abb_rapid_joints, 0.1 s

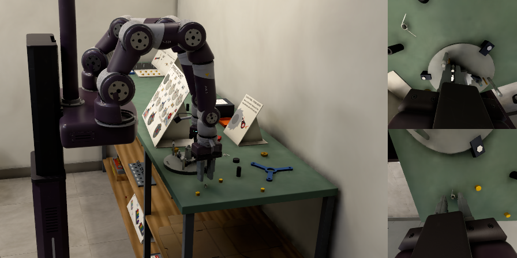R joints 1 23 52 96 1 9 -101, 365 -194 39, 0 0 -100, 99 16 0, 27. L joints -29 40 34 85 0 21 -10, 406 -1 39, 0 0 -100, -63 -78 0, 11. Torso joints 799. Base. Camera -170 -1611 756, 31 89 -34, 95 -31 4
T_ROB_R: MoveAbsJ [0.9,23.4,51.7,95.5,0.8,9.3,-101.1], vmax, fine, tool0;
T_ROB_R: g_MoveTo 27.4;
T_ROB_L: MoveAbsJ [-28.8,40.1,33.7,85.4,-0.4,20.8,-10.0], vmax, fine, tool0;
T_ROB_L: g_MoveTo 10.7;
Set_torso [798.5];
Set_base [0.0,0.0,0.0];

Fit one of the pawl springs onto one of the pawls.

T_ROB_R: MoveAbsJ [1.0,26.8,52.5,93.2,0.9,7.6,-101.4], vmax, fine, tool0;
T_ROB_L: MoveAbsJ [-28.8,38.8,33.4,86.2,-0.3,21.6,-10.0], vmax, fine, tool0;
T_ROB_L: g_MoveTo 25.7;
